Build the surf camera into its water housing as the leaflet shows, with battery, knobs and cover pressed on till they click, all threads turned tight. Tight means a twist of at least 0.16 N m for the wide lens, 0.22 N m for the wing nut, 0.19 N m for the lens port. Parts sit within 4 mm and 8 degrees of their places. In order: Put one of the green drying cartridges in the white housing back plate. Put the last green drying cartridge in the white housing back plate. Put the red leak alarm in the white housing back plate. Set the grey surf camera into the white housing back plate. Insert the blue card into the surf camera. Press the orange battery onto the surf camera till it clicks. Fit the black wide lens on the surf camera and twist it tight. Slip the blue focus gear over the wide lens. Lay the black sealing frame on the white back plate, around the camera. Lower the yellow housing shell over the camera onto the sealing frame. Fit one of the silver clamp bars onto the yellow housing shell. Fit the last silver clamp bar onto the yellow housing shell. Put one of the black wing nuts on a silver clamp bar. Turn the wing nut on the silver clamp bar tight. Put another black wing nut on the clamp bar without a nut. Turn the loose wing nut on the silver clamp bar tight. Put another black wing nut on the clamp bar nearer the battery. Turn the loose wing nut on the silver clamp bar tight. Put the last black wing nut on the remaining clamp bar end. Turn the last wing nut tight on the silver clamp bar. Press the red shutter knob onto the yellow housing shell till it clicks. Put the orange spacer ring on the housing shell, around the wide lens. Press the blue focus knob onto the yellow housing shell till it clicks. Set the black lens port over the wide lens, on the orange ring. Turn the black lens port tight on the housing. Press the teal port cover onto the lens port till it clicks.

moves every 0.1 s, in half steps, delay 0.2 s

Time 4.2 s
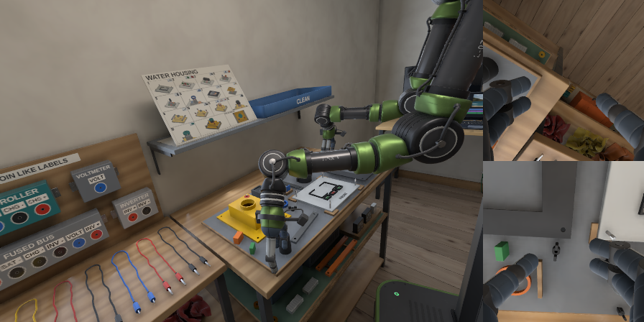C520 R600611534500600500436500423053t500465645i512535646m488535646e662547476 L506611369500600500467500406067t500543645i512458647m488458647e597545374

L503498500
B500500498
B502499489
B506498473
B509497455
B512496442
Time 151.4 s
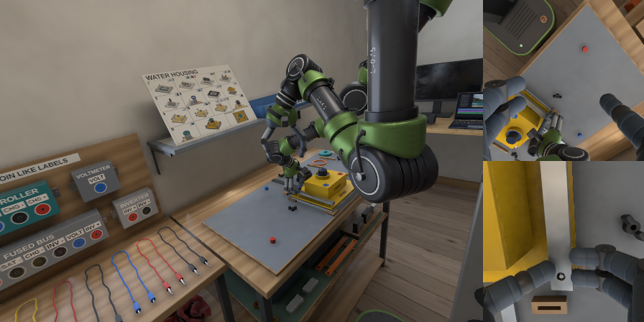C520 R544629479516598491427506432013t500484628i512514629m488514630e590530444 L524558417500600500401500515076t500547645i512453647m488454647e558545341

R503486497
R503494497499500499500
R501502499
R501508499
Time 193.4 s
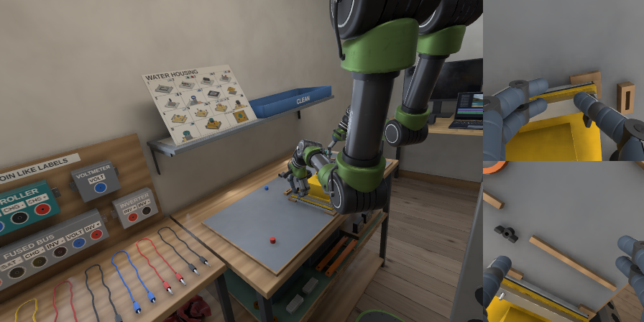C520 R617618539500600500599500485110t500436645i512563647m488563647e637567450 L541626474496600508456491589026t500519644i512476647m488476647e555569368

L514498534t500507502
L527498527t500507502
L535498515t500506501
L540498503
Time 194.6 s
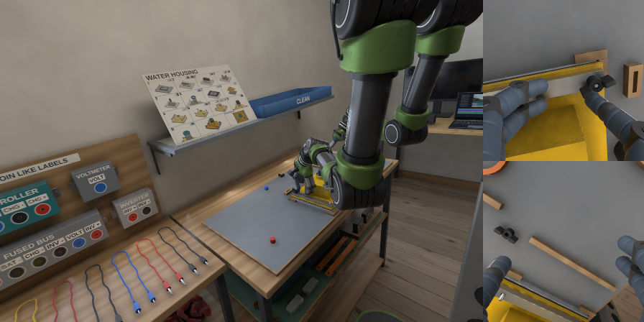C520 R617618539500600499599500485110t500436645i512563647m488563647e637567450 L549626475496600509456490589037t500530647i512476647m488476647e556569368

L455500489t500495499
L458500503t500498499
L463500520
L476500530t500502501
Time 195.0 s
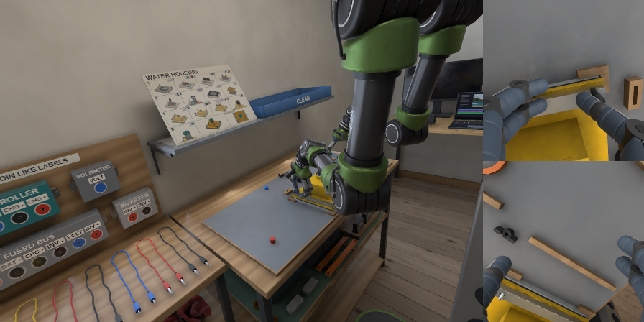C520 R617618538500600500599500485110t500436645i512563647m488563647e637567450 L543627472496600508456491589027t500520644i512476647m488476647e555569366

L489500537t500504501
L503500537t500505502
L516500532t500506502
L527498524t500506502
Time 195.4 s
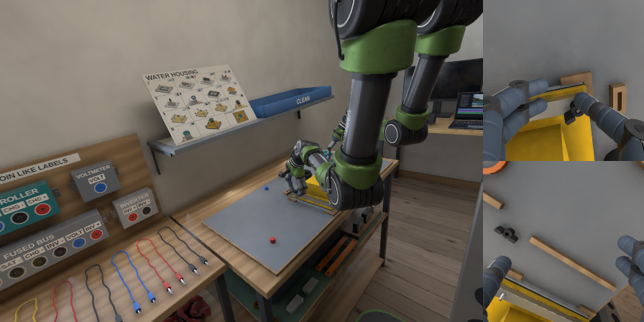C520 R617618539500600500599500485110t500436645i512563647m488563647e637567450 L540627477495600508456491589027t500521644i512476647m488476647e555568371

L535498513t500506501
L537498500501508499500t500505500
L534498486501522499500
L524498473501532499500
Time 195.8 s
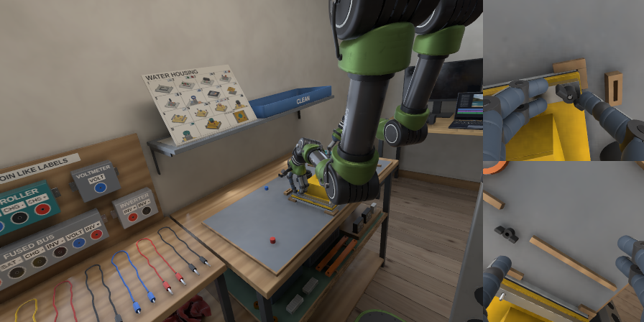C520 R616618539500600500599500485110t500436645i512563647m488563647e637567450 L544627481495600508456491589035t500528646i512476647m488476647e556568374

L515498465500538500500t500498500
L508498463500532500500t500495499
L504500465t500491499
L500500472t500489498
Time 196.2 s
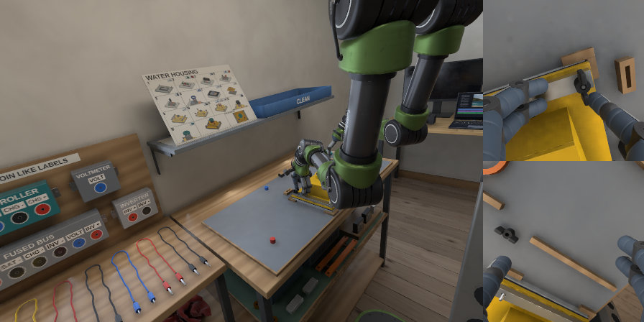C520 R617618539500600500599500485110t500436645i512563647m488563647e637567450 L547627477497600509472491596041t500534647i512476647m488476647e555569369

Lt500486498
Lt500483497
Lt500481496
Lt500480496
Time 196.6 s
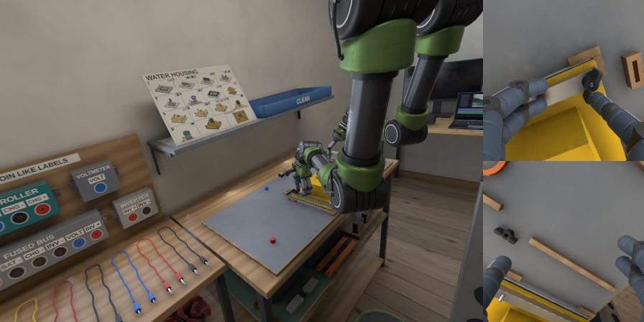C520 R617618539500600499599500485110t500436645i512563647m488563647e638567450 L547627475497600509476490597042t500536647i512476647m488476647e555569366

Lt500478495
Lt500477494
Lt500477494
Lt500477493
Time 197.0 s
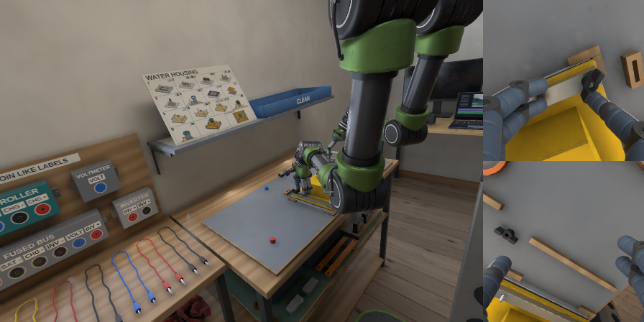C520 R617618539500600499599500485110t500436645i512563647m488563647e637567450 L547627476498600509477490597039t500532647i512476647m488476647e555569366

Lt500476493
L496500479t500476492
L491500472t500475492
Lt500475492
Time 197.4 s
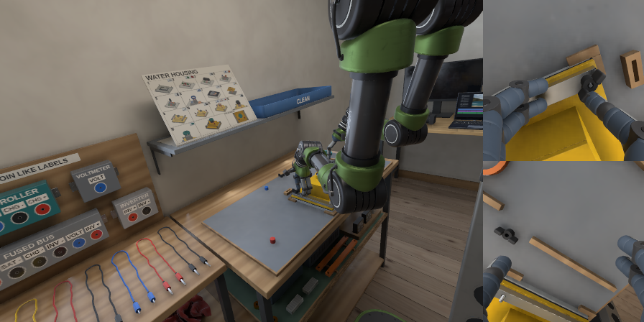C520 R617618539500600499599500485110t500436645i512563647m488563647e637567449 L547627476498600509477490597037t500530646i512476647m488476647e555569366

Lt500474491
hold
Lt500473491
Lt500472490
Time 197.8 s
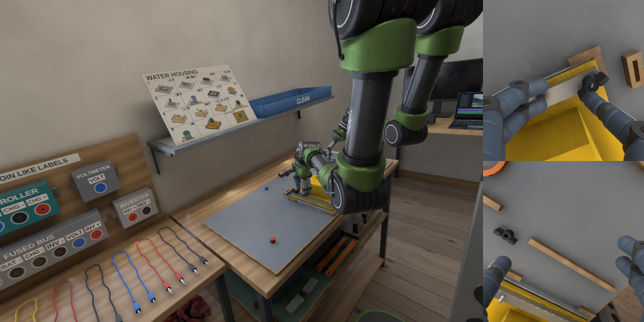C520 R617619539499600499599500485110t500436645i512563647m488563647e638567449 L547627475498600510477490597036t500530646i512476647m488476647e555569365

Lt500471490
Lt500471489
Lt500470489
Lt500470488
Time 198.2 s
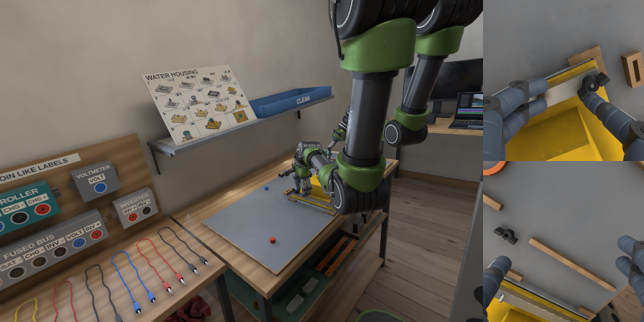C520 R617619539500600499599500485110t500436645i512563647m488563647e637567449 L547627475498600510477490597036t500529646i512476647m488476647e555569365

Rm500501500 Lt500469488
Rt500497500i500503500m500503500
Rt500493500i500507500m500507500 Lt500469487
Rt500491500i500509500m500509500 Lt500469487
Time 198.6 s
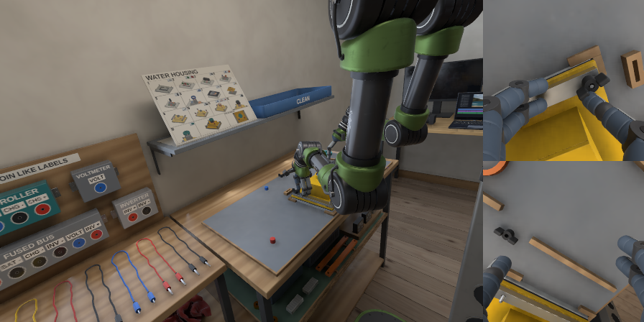C520 R617619539500600499599500485112t500435645i512564647m488564647e637567449 L547627475498599510477490597035t500528646i512476647m488476647e555569365

Rt500492500i500508500m500508500
Rt500496500i500504500
hold
hold
hold
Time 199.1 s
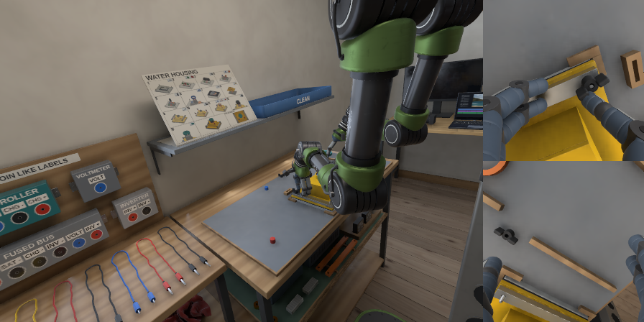C520 R617619539500600499599500485127t500425645i512574646m488574646e637567449 L547627475498599510477490597034t500527646i512476647m488476647e555569365

R506500514500516500500t500508500i500492500m500492500 L496502479496496501500
R511506537501534499500t500512500i500488500m500488500 L500502480
R521514569501562499500t500512500i500488500m500488500 L500498483
R530520595500582497500t500511500i500489500m500489500 L500492486496496501500
R536522614500598497500t500511500i500489500m500489500 L499476484
R540526624500606497500t500511500i500489500m500489500 L499454482
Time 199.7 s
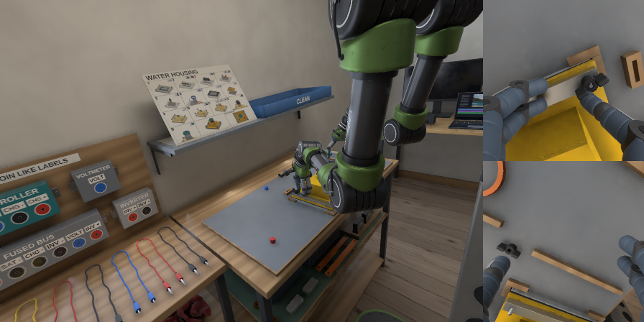C520 R619620546500600499594500465107t500437646i512561647m488561647e638565454 L547627476498600509477491597032t500525645i512476647m488476647e555569367

R540526624501610496500t500511500i500489500m500489500 L490420470499492501500
R537524622501606496500t500503500i500498500m500498500 L479396459499488501500t500481491
R530520606503590497500t500515499i500489500m500488500 L474370458500482500500t500515507
R524516586501570499500t500504500i500496500m500496500 L470360451499478499500t500524511
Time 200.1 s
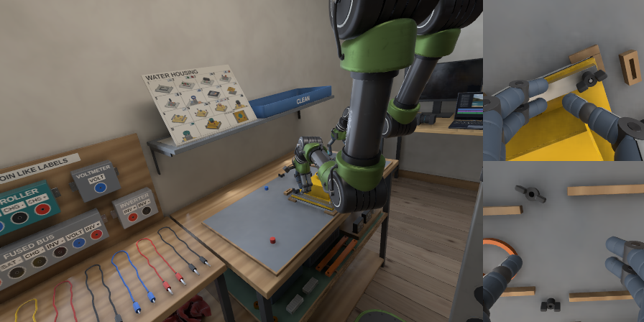C520 R625625566501600497559497419081t500450646i512548647m488549647e637559469 L547619473497600507475492596007t500500635i512476647m488476647e555569365

R516512555501544499500t500513498i500489499m500489499 L460366435497470500500t500523509
Rt500497500i500501500m500501500 L450382411497464500500
Ri500502500 L435416384497454500500
L423450364497448500500
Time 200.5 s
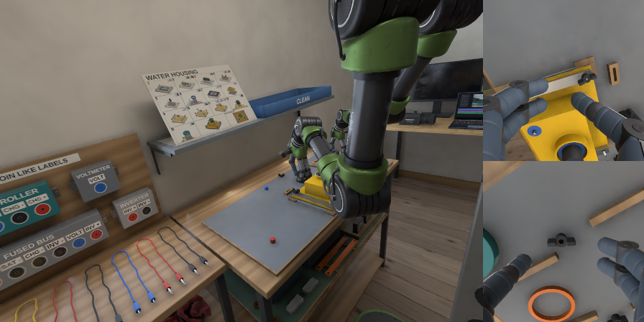C520 R628628579500600496525496403063t500461645i512540646m488540646e636552480 L542598465497600507463492592028t500522645i512476647m488476647e555570362

L416476355497444500500
L415490353496442499500
L413496355496442499500
L413498355496442499500
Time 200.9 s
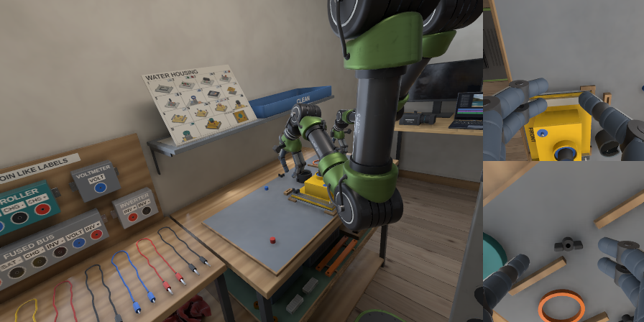C520 R629628579501600497524497403072t500455646i512544647m488544647e636552480 L530589445495600505439493579031t500525645i512476647m488476647e556571348

L413498355497442500500
L413498352497442500500
L413500352499440499500
L413500352499440499500
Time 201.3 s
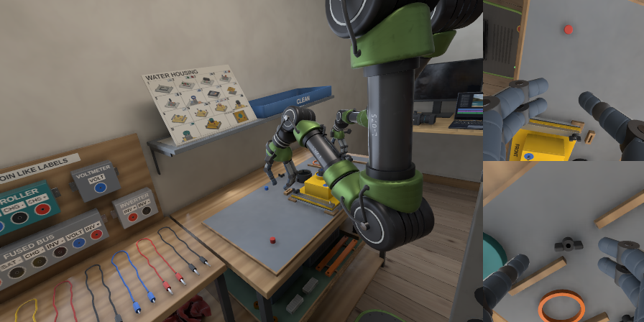C520 R629628580501600497524497403072t500455646i512544647m488544647e636552480 L516589422496600502417495556031t500525645i512476647m488476647e562569335

L413500352499440499500
L413498352497442500500
L413498352497442500500
L413498352499442499500
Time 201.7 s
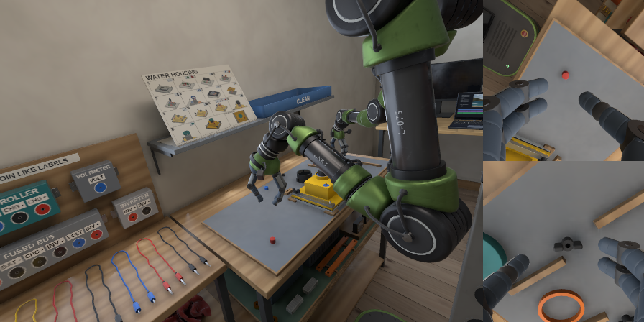C520 R629628580501600497524497403072t500455646i512544647m488544647e636552480 L503588399497600501403497526031t500525645i512476647m488476647e572567331

L412502350499442499500
L413508352499442499500
L416526357499444499500
L423544370499450499500
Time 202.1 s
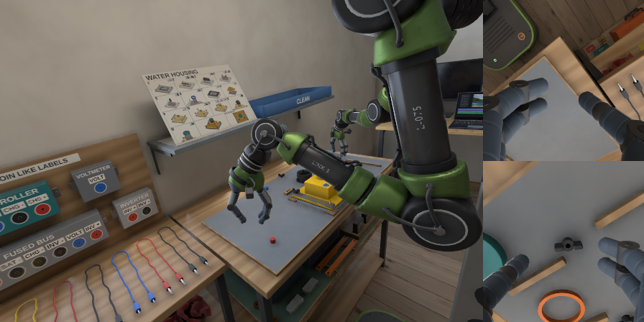C520 R629628580501600497524497403072t500455646i512544647m488544647e636552480 L489588376498600500400498494031t500525645i512476647m488476647e577568340

L438554393499458499500
L452552418497470500500
L472536449497480500500
L486520472
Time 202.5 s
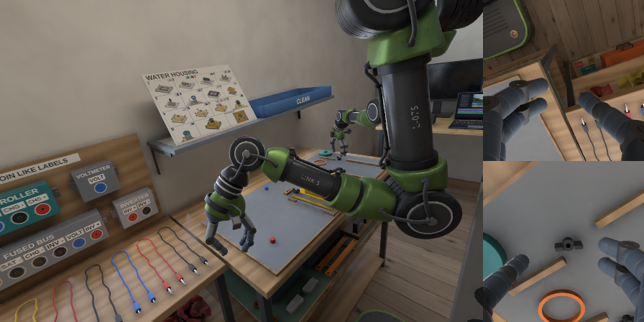C520 R629628580501600497524497403072t500455646i512544647m488544647e636552480 L478594356500600500405500468031t500525645i512476647m488476647e574569347

hold
hold
hold
hold
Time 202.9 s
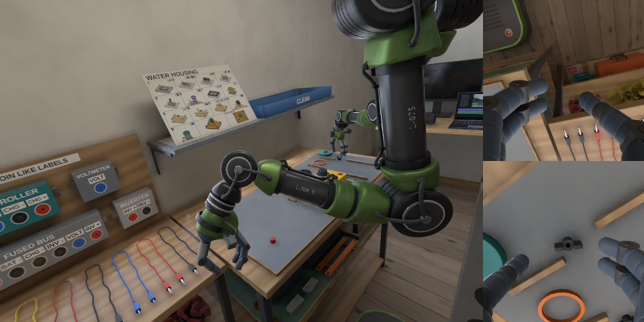C520 R629628580501600497524497403072t500455646i512544647m488544647e636552480 L475598352500600499408499462031t500525645i512476647m488476647e573569348

hold
hold
L500502500
hold
hold
L500500497
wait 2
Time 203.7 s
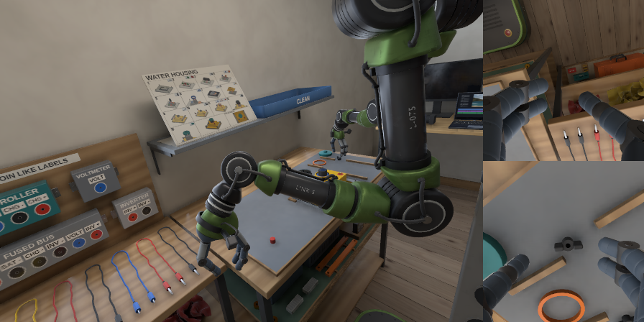C520 R629628580501600497524497403072t500455646i512544647m488544647e636552480 L475598352500600499408499462031t500525645i512476647m488476647e573569348

R500510497t500505500i500495500m500495500
R499522499
R499532499500498500500t500505500i500495500
R499534499t500505500i500495500m500495500
R500532497t500505500i500495500m500495500
R500528497t500505500i500495500m500495500
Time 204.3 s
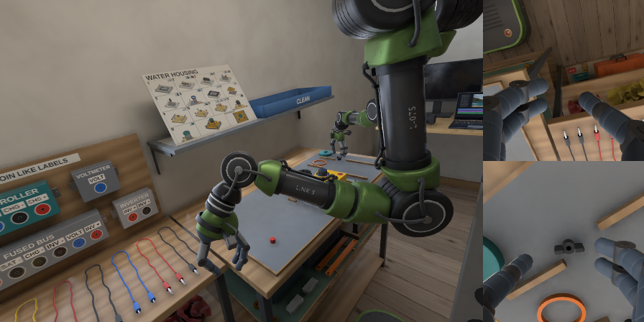C520 R629632580501600497524497403062t500460646i512539647m488539647e636550482 L475598352500600499408499462031t500525645i512476647m488476647e573569348

R500518497t500505500i500495500m500495500
Rt500505500i500495500m500495500
Rt500505500i500495500m500494500
Rt500505500i500495500m500494500
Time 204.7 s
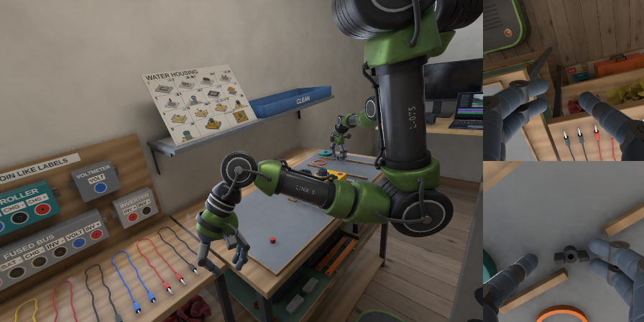C520 R628636580501600497525497403051t500466646i512533647m488533647e636549484 L475598352500600499408499462031t500525645i512476647m488476647e573569348

Rt500505500i500495500m500494500
Rt500505500i500495500m500494500
Rt500505500i500495500m500494500
Rt500505500i500495500m500494500
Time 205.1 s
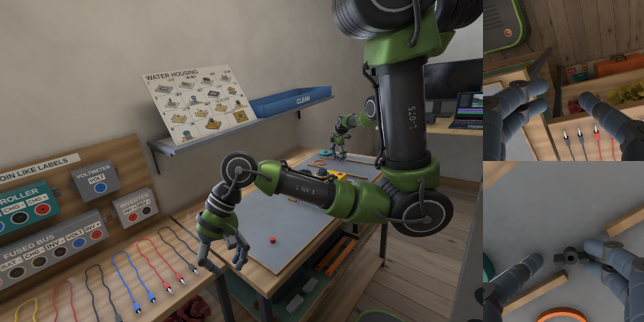C520 R628637580501600497524497403039t500472646i512528647m488527647e636549484 L475598352500600499408499462031t500525645i512476647m488476647e573569348

Rt500505500i500495500m500494500
Rt500505500i500495500m500494500
Rt500506500i500495500m500494500
Rt500506500i500495500m500494500
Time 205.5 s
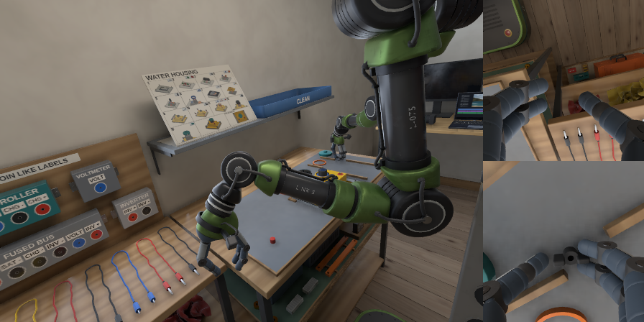C520 R628637580501600497524497403027t500477646i512522647m488520647e636549484 L475598352500600499408499462031t500525645i512476647m488476647e573569348

Rt500506500i500495500m500494500
Rt500501500i500494500m500494500
Ri500499499m500493499
Ri500500499m500492499
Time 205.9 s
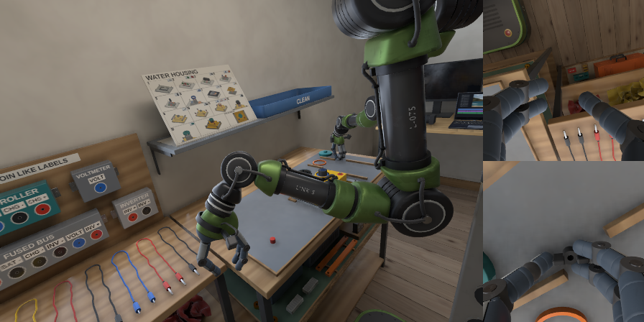C520 R628637580501600497524497403018t500482646i512518647m488514648e636549484 L475598352500600499408499462031t500525645i512476647m488476647e573569348

Rm500492499
Rt500502499i500499500m500495499
Rt500508497i500494498m500494497
Rt500514495i500490497m500490495
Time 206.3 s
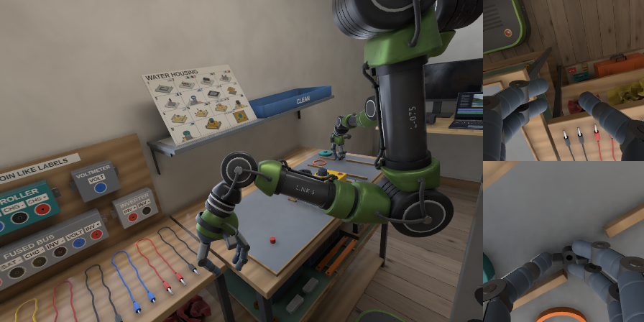C520 R628637580501600497524497403017t500481646i512518647m488510648e636549484 L475598352500600499408499462031t500525645i512476647m488476647e573569348

R501498499t500518492i500487495m500486493
Rt500517493
Rt500511496i500491497m500491496
hold
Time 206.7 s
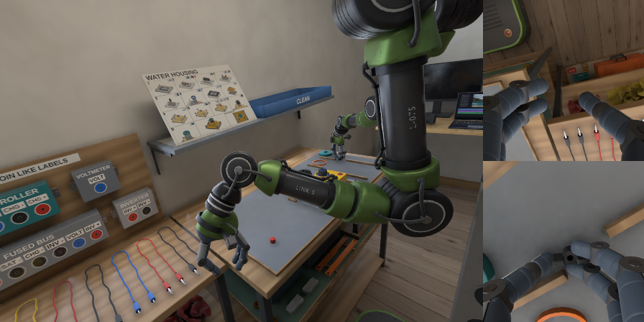C520 R628637580501600497524497403013t500483645i512516646m488510647e636549484 L475598352500600499408499462031t500525645i512476647m488476647e573569348

R501496499t500511496m500490496
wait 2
R500492500 L500496497
R499480499e499482501 L500484497e500484500
R500462497e499464501 L500466497e500466500
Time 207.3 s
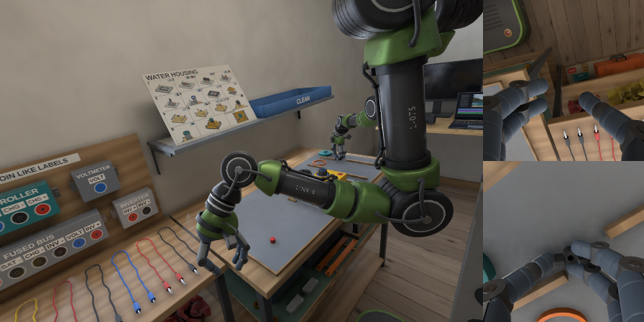C520 R629637580501600497524497403013t500483645i512516646m488510647e636549484 L475598352500600499408499462031t500525645i512476647m488476647e573569348

R500444497e499450499 L500446497e500450500
R500432497e500448494 L500434497e496444501
R500432497e499448496 L500434497e496444501
R500436497e499446499 L500438497e497446500
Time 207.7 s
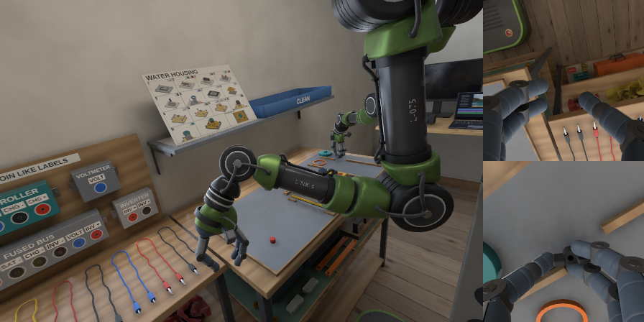C520 R629631580501600497524497403013t500483645i512516646m488510647e636543483 L475592352500600499408499462031t500525645i512476647m488476647e573563348

R500444497e499444501 L500446497e500444500
R501446499e499442504 L500450497e503444500
R501456499e500438508 L500460497e506444500
Re500456508
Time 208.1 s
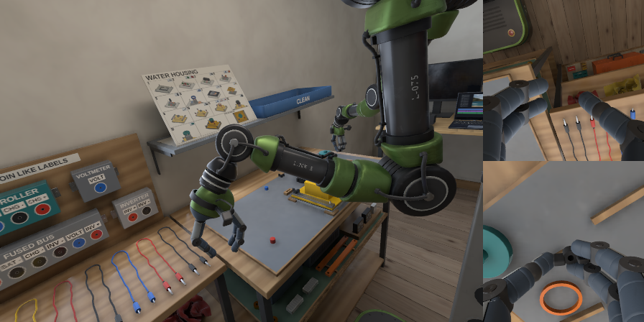C520 R629621580501600497524497403013t500483645i512516646m488510647e636534483 L475582352500600499407499462031t500525645i512476647m488476647e573554348

hold
hold
hold
R497496494500498500500
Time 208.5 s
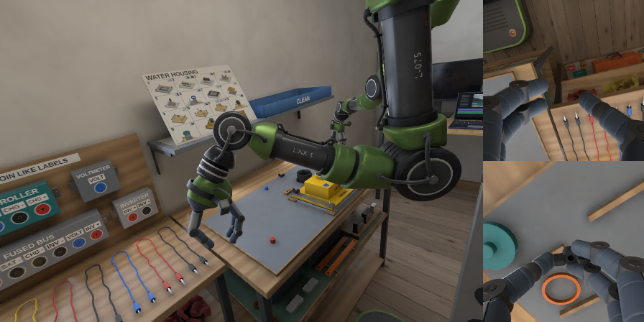C520 R629617580501600497524497403013t500483645i512516646m488510647e636529484 L475579352500600499408499462031t500525645i512476647m488476647e573549348

R484498479500492500500
R467500456500482500500
R443504424499466499500
R423504398499454499500
R409506379499444499500
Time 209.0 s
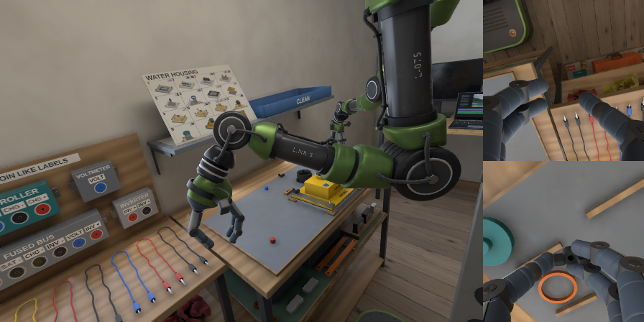C520 R626617577501600497530497405013t500483645i512516646m488510647e635534478 L475578352500600499408499462031t500525645i512476647m488476647e573549348

R404506370499440499500t500513495i500490497m500489495
R401508364497438500500t500514494i500489496m500488494
R401508364497438500500t500516494i500487496m500486494
R399510363496438499500i500487495
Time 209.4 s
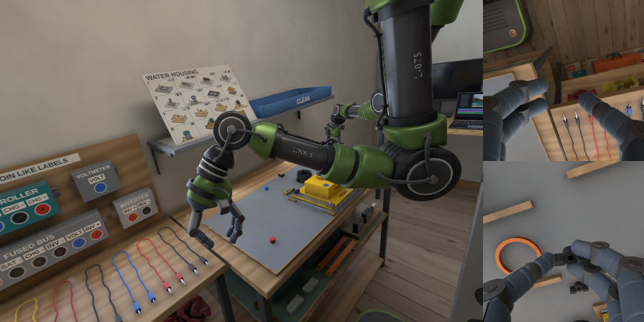C520 R612618558504600497557495418013t500483645i512517647m488510647e632544459 L475578352500600499408499462031t500525645i512476647m488476647e573549348

R399510366496438499500 L501498499
R401510367497440497500
R408508374499442499500
R422506391499450499500
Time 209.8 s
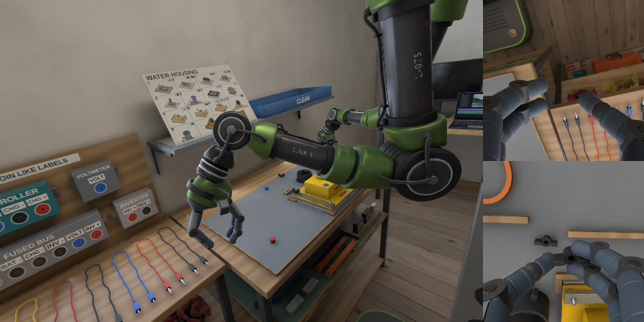C520 R596620536506600497581493442013t500484645i512516646m488510647e631548445 L475578352500600499408499462031t500525645i512476647m488476647e573549348

R439504417497462500500
R463504449497476500500
R483502475t500513495i500490496m500488495
Rt500511496i500491497m500490496
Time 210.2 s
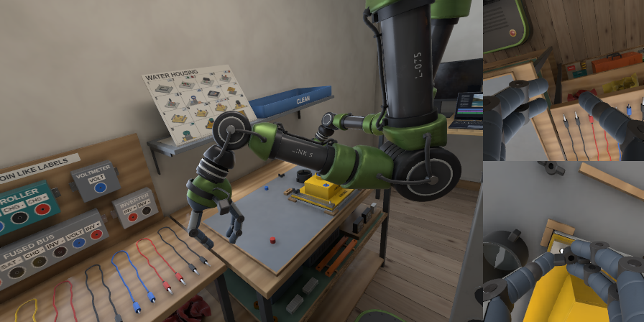C520 R584621520508600498593492465013t500484645i512516646m488510647e632550437 L475578351500600499408499462031t500525645i512476647m488476647e573549348

hold
R501498499i500491497
Rt500511496
R500500500
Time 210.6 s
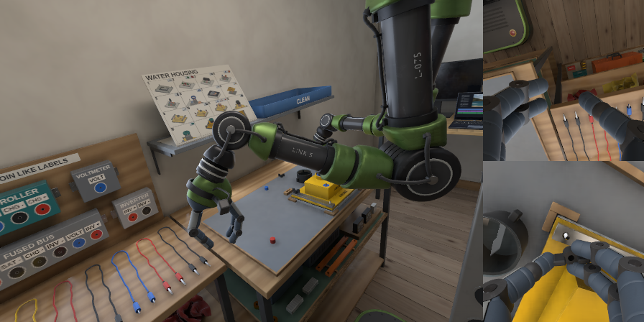C520 R582622518508600498595492469013t500484645i512517647m488510647e632550437 L475578352500600499408499462031t500525645i512476647m488476647e573549348

R501502504
R504504507
R506506508500500503500
R506506508
R506506508
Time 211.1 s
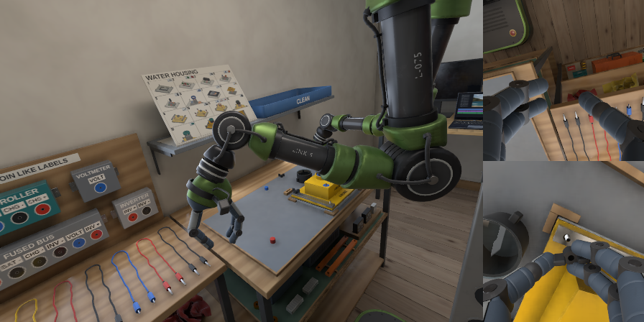C520 R582622519508600498595492469013t500484645i512517647m488510647e631550438 L475578352500600499408499462031t500525645i512476647m488476647e573549348

R503506508499500501500
R503504508
R503506508
R504508504
